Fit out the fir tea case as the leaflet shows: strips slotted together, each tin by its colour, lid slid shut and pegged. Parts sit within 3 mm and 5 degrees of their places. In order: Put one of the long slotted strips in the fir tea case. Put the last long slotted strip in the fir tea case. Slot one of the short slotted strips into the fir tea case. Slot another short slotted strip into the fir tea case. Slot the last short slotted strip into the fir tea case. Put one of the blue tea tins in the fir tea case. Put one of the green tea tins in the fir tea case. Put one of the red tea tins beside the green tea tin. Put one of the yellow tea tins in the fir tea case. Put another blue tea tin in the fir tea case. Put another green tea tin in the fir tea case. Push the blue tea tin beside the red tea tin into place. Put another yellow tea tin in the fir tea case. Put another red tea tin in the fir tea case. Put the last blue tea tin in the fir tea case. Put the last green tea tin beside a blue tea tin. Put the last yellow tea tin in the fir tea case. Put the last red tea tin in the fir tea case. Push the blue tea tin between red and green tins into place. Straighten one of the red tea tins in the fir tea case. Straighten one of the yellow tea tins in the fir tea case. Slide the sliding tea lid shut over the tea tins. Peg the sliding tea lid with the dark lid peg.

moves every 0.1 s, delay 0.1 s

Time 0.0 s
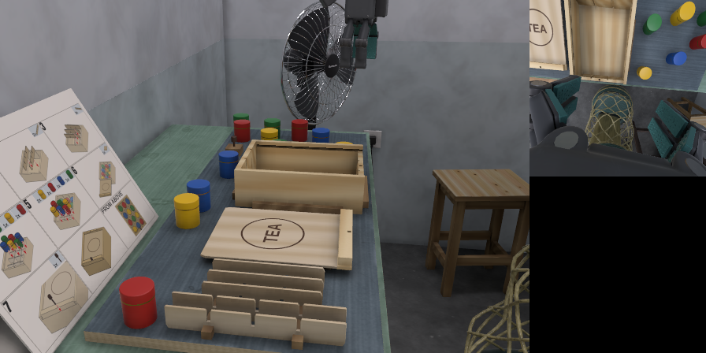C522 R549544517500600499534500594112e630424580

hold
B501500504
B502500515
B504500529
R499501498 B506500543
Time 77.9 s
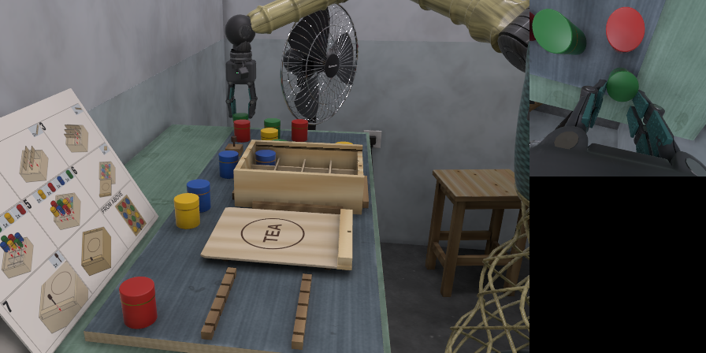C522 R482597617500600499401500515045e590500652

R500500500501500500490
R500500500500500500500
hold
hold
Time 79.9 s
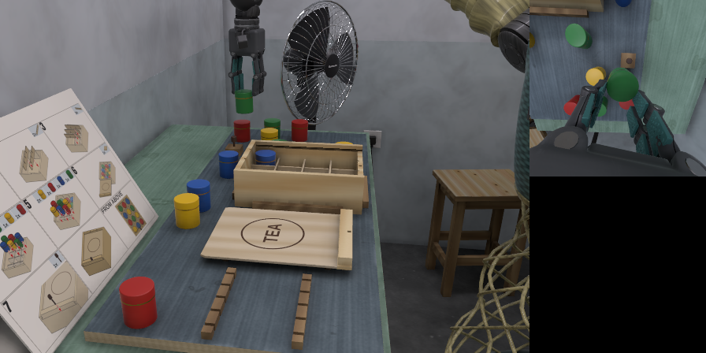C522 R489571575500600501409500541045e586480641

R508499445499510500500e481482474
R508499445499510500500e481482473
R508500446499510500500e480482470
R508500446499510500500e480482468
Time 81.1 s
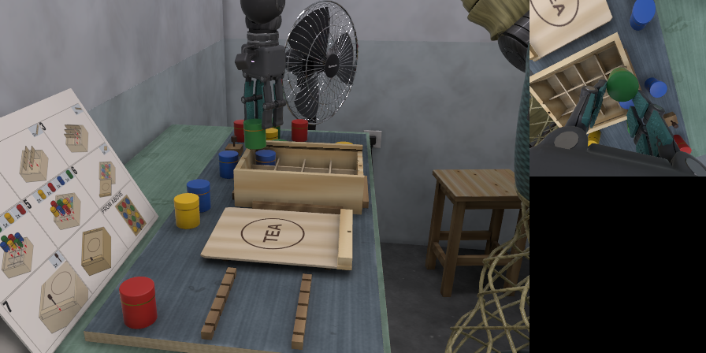C522 R500571506501600500436500577045e561457595

R503507476500504500500e491499480
R502507488
R501505496499501501500
R500502499
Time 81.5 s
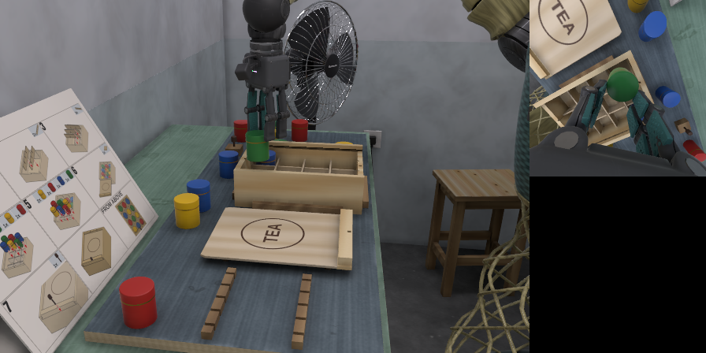C522 R501574497501600500440500580045e557456585

hold
hold
hold
hold
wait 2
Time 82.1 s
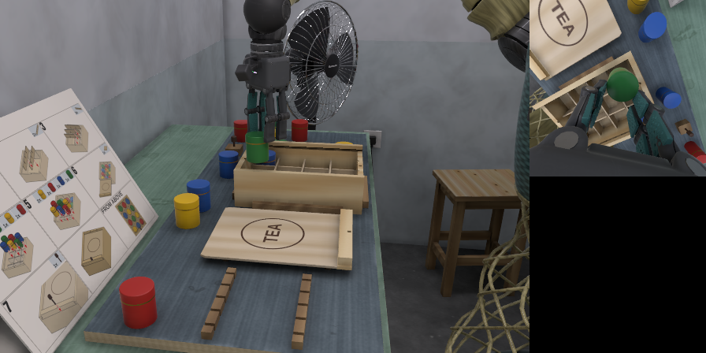C522 R501574497500600499440500580045e557456585

R500504500
R499509500
R499515500
R499519500
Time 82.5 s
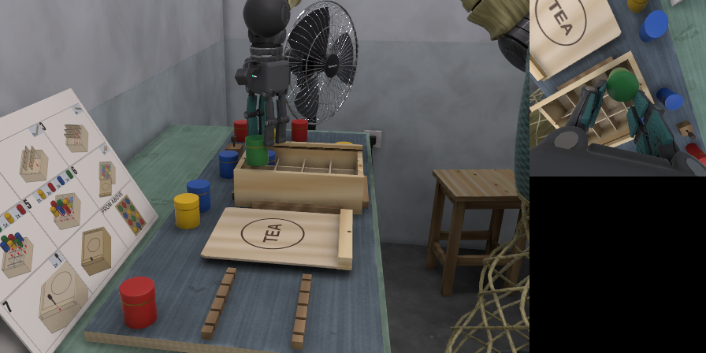C522 R501577497500600499440501580045e557457585

R499523500e490510496
R500526500e489512496
R500525500e490511495
R500521500
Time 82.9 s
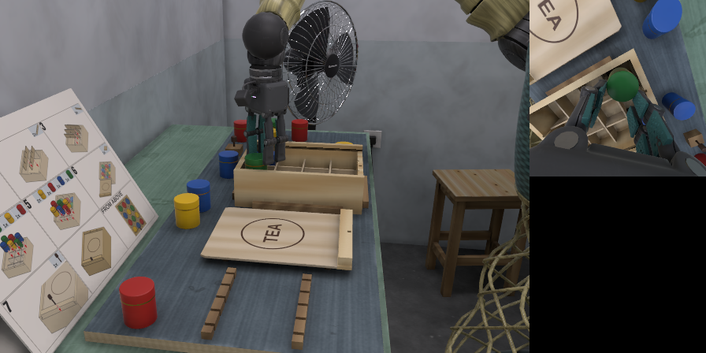C522 R501588497500600500440501580045e552461583

R501515500
R501511500
R500507500
R500504499
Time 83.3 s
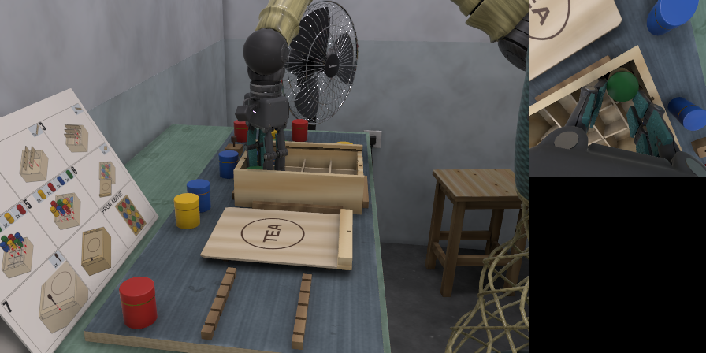C522 R501594497500600499440501580045e550463581

R500502499
hold
hold
R501501500500500499510
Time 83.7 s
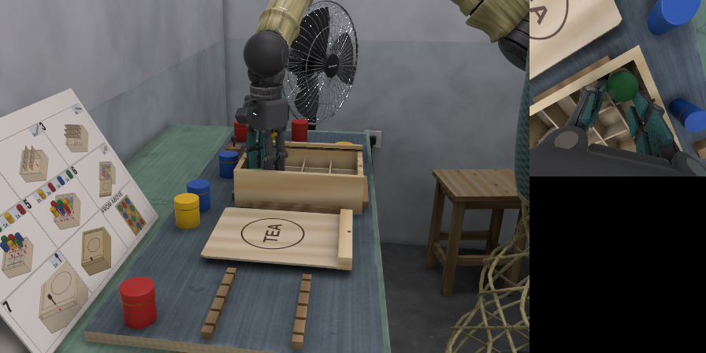C522 R501595497500600500440500580045e549464580

R501501500500500499506
R500500499500500500500
hold
hold
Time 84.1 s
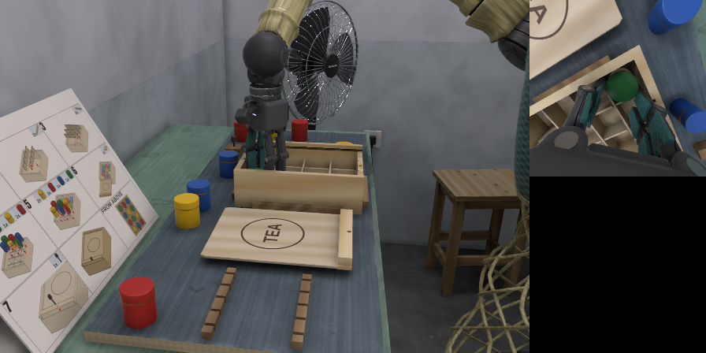C522 R501595497500600500440500580051e549464580

hold
R500494500
R501487500
R501478500e508493508
R500473498500500500506e508492507
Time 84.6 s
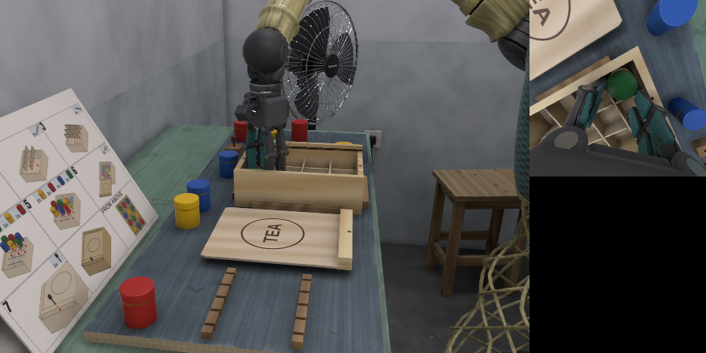C522 R501592497500600500440501580051e550463580

R494474487500501500500e504492495
R489478473500503500500e497494480
R484486460500504500500e489499467
R481494454500505500500e485503459
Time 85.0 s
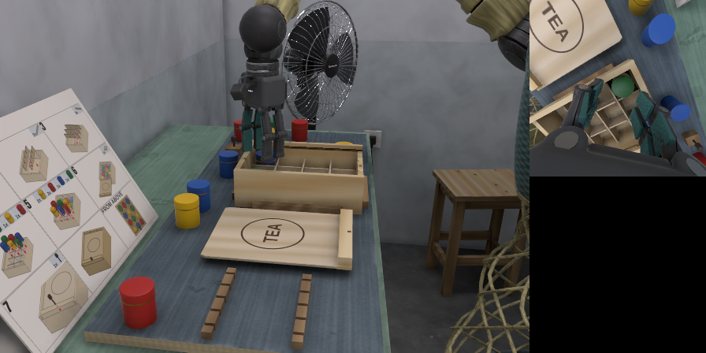C522 R498581492500600499442501581057e552459578

R479499452500506500500e483507455
R479500452500505500500e484509455
R480500451500505500500e486510455
R480500451500505501500e487512456
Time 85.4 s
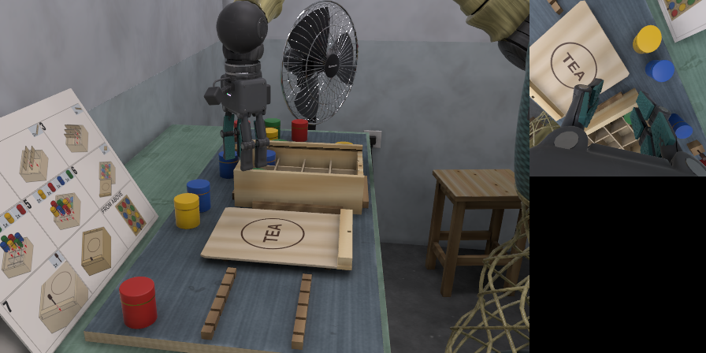C522 R490580472501600500448500586057e545462560

R480500452500506501500
R479500452499506500500
R479500452499505501500
R480500452500505501500e492520456
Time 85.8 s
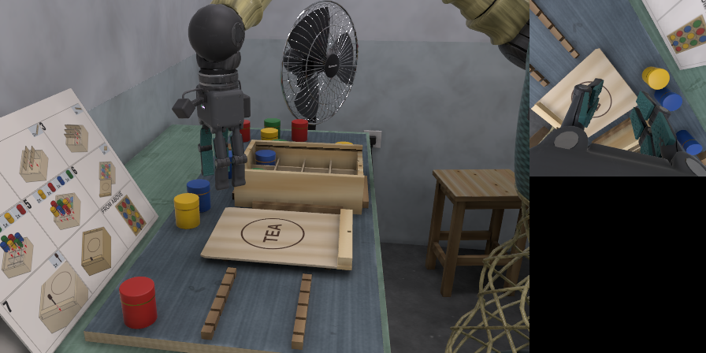C522 R481580450501600500456500590057e540468540

R480500452500505501500
R479500452499505501500
R479500452499506501500
R480500452500506501500e498529452
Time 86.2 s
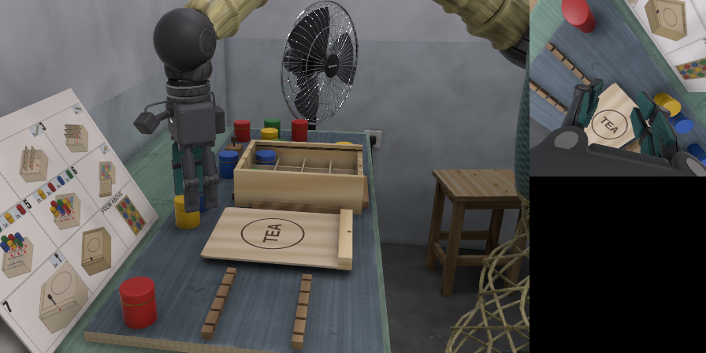C522 R472580429501600500463500593057e538477519

R480501452500505501500e500534452
R479502453499505501500
R480506456499505501500
R483510461500504501500
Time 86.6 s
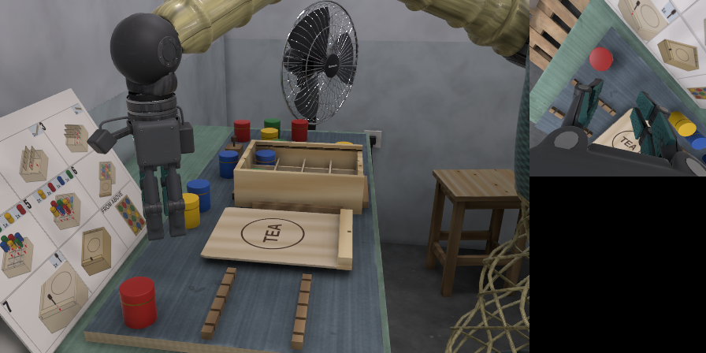C522 R463580408501600500471500596057e538492497

R489514473500503501500
R493515485500502502500
R496511496
R498506499
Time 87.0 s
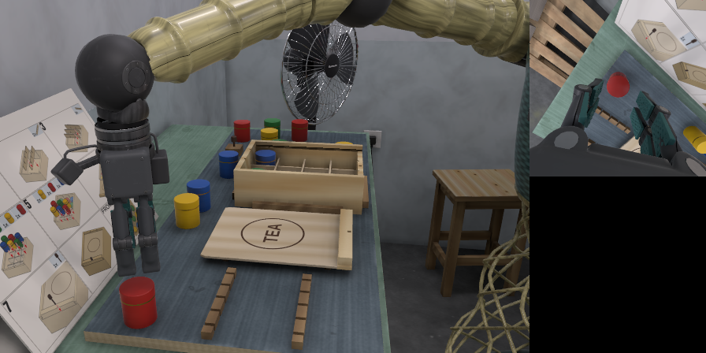C522 R458585396501600500475500597057e541508481

hold
hold
hold
R500500501
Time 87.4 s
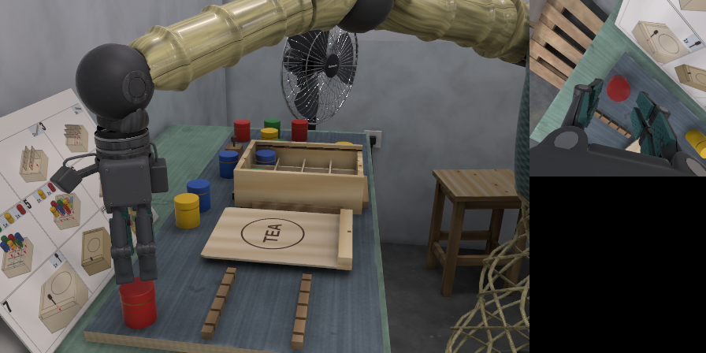C522 R458587395500600500475500597057e541509480

hold
hold
hold
R500506500
R499513500
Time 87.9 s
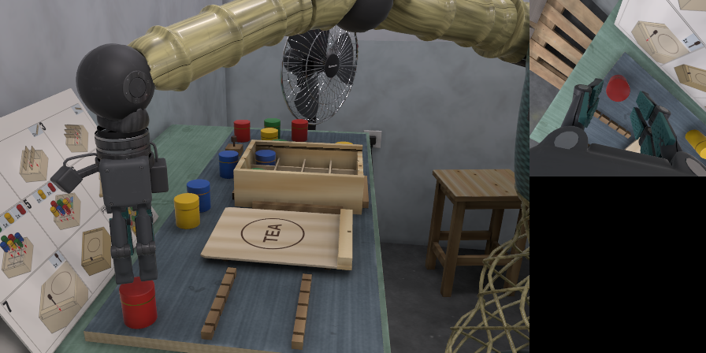C522 R457587396500600500475500597057e541509480

R498519500
R498519500
R499513500
R500507500
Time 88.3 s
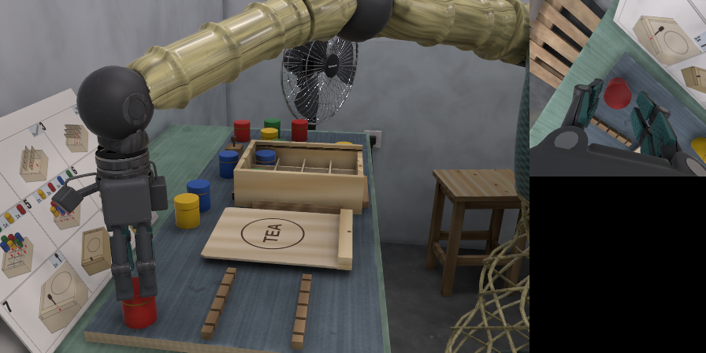C522 R457594396500600500475500597057e540514479

hold
R500501500
R500500501500500500460
R500500500500500500460
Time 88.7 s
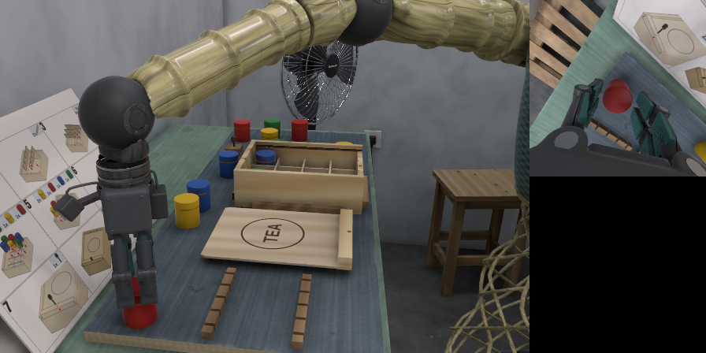C522 R457596396500600500475500597057e540515479

R500499500500500500460
R501500500500500500460
R500500500500500500490
R500500500500500500490
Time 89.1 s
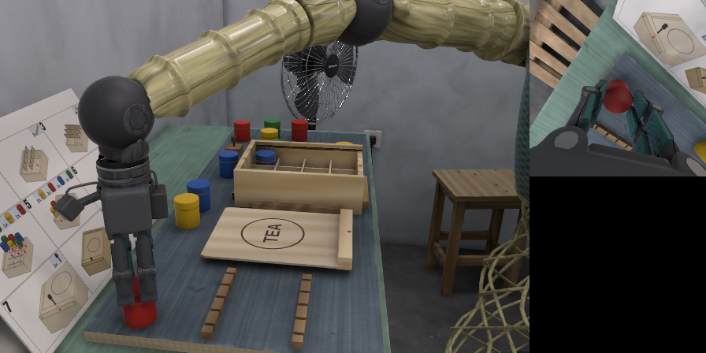C522 R457596396500600500475500597044e540515479

R500500500500500500490
hold
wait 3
R500493500
R500486500
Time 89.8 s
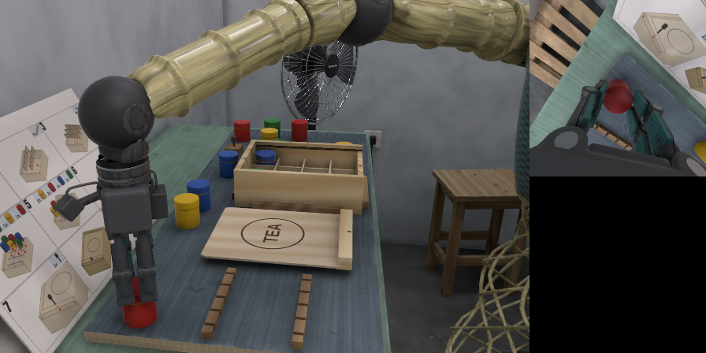C522 R457596396500600500475500597044e540515479

R501474500
R501464501e501484504
R501457503
R503458508500501499500
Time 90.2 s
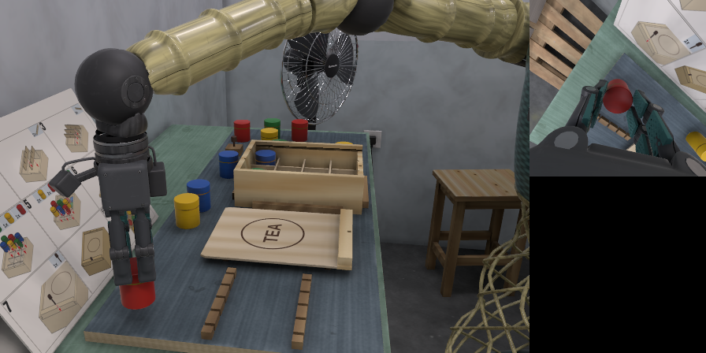C522 R457586396500600500475500597044e541509480

R509465521500502500500
R514474536500504500500
R517483547500505499500e495450556
R518493550500505499500e497459556
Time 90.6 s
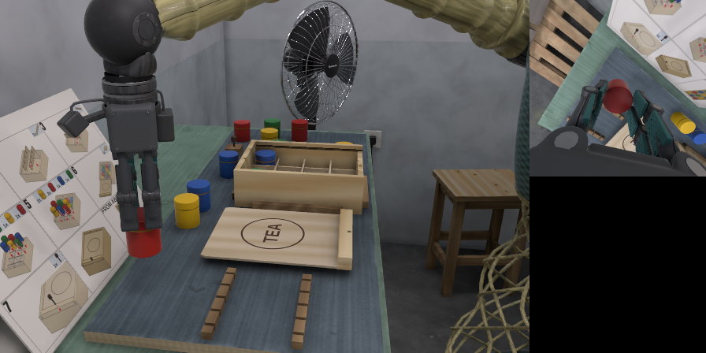C522 R460571404499600500479500598044e540491492

R518499550500505499500
R519500551500505498500
R520499552500505499500
R519500551500505499500e506473547
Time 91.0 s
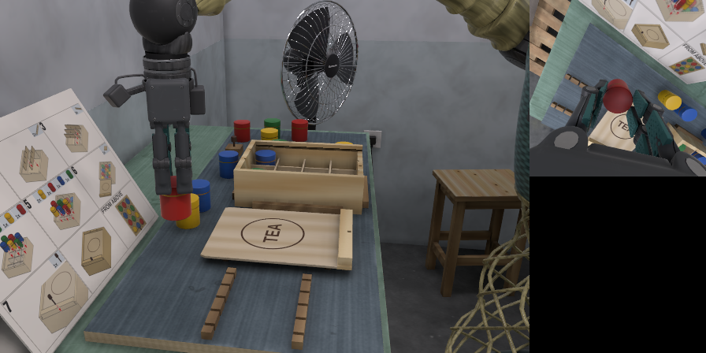C522 R468569426499600500486500599044e540474515

R519500551501505499500e507477547
R519501551501505499500e509479544
R519501551501505499500e512480543
R519500551500505499500e513481542
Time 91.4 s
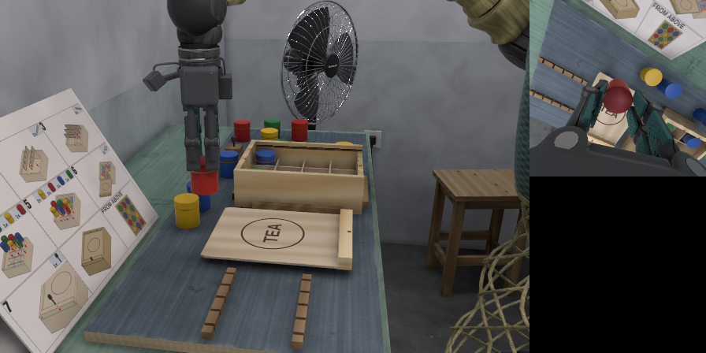C522 R476569448499600500493500600044e544462536

R519500551500505499500e515482542
R519500552501505499500e516484541
R519500551501506499500e517485541
R519500551500506499500e517487540
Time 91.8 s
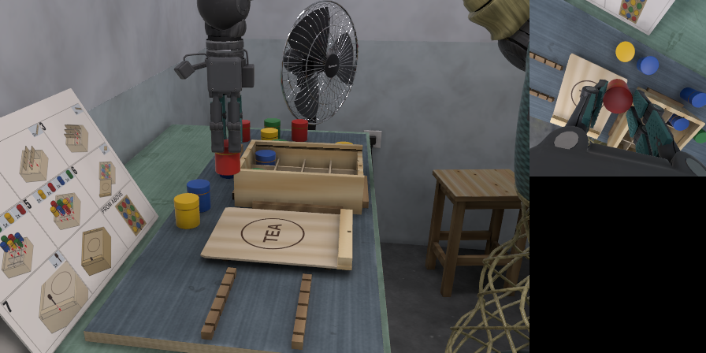C522 R484569470500600499501501600044e550454554

R519500551500505500500e519488540
R519500551501505500500e520490539
R518501548501505499500
R516503543501504499500
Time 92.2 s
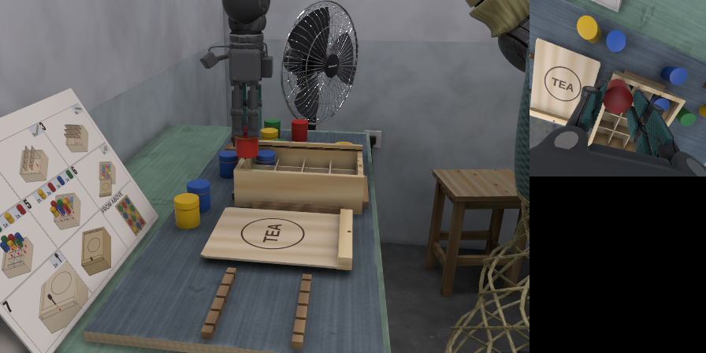C522 R492569493499600499509501600044e559449572

R512506533501503499500
R508507522501502500500e507501517
R504507511e502502509
R501505504500501500500e500501502
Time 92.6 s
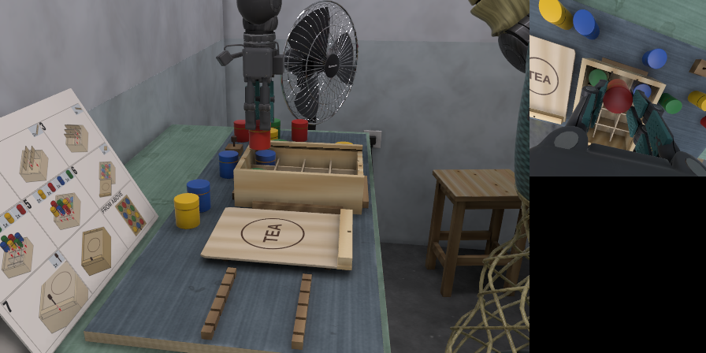C522 R498572507500600500514500599044e564447583

R500502501
hold
hold
hold
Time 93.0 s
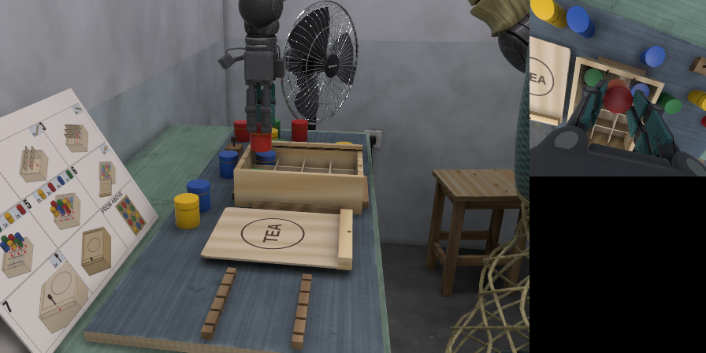C522 R498573509500600500515500599044e564448584

hold
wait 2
R500504500
R500510500501500500500
R500516499
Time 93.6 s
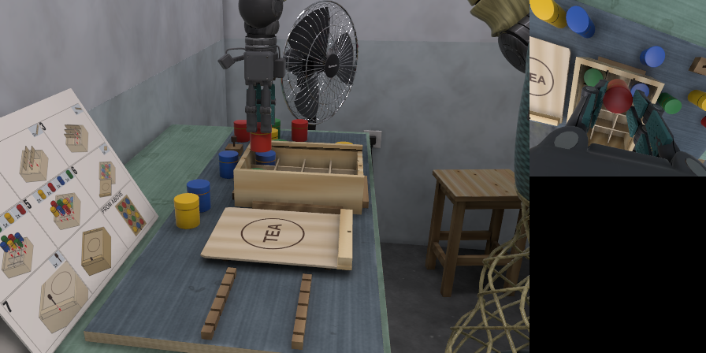C522 R498574509500600500515500599044e564448584

R500520499
R500524500e489509495
R500526500e488511496
R500525500e489510495
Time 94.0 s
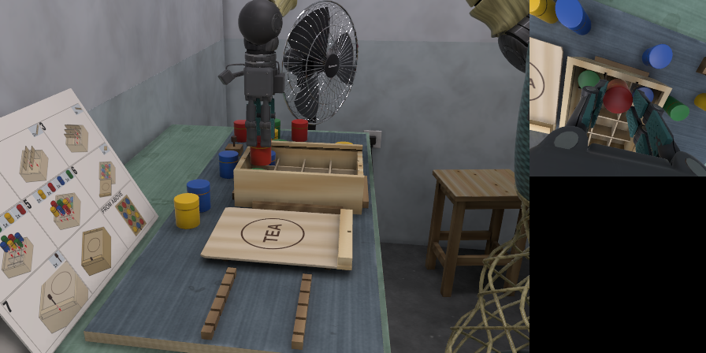C522 R498582509500600501514499599044e560450581

R500521500e491508495
R501515499e493506496
R501511499
R500507500
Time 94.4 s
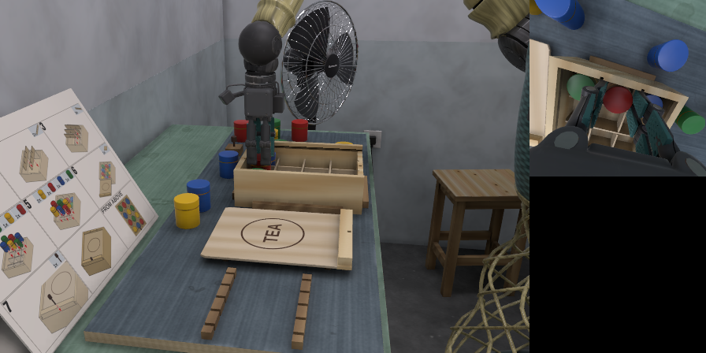C522 R498592509500600500515500599044e556454578

R500504500
hold
R501500500
hold
